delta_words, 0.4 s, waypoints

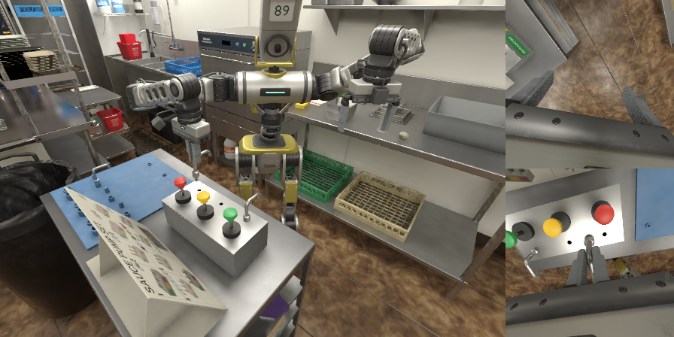R -172 378 623, -1 100 0, -76 -1 64, 10. L 302 273 618, 0 100 0, 100 0 5, 110. Base. Camera 646, 0 55 83, 100 0 0

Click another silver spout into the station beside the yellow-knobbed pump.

R right 64 down 58 near 19 tipright 1 close 10 L right 0 B500500500
